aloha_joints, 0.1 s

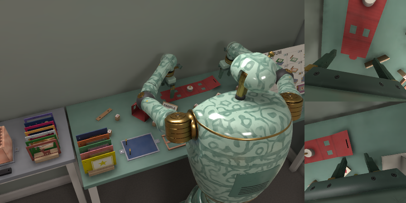R joints 81 38 -64 85 104 -114 70, 605 -239 92, 17 2 -99, 15 -99 1, 52. L joints 76 16 -59 70 105 -128 9, 597 121 56, -1 -1 -100, -99 -16 1, 110. Torso joints 255. Base. Camera -565 529 1172, 69 -19 -70, -25 -97 2
[1.335, 0.279, -1.022, 1.224, 1.835, -2.231, 0.158, 1.00, 1.411, 0.663, -1.125, 1.490, 1.822, -1.984, 1.224, 0.48, 0.255, 0.000, 0.000, 0.000]

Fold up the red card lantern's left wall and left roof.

[1.301, 0.264, -1.019, 1.190, 1.763, -2.183, 0.095, 1.00, 1.411, 0.662, -1.125, 1.489, 1.822, -1.984, 1.224, 0.48, 0.254, 0.000, 0.000, 0.000]
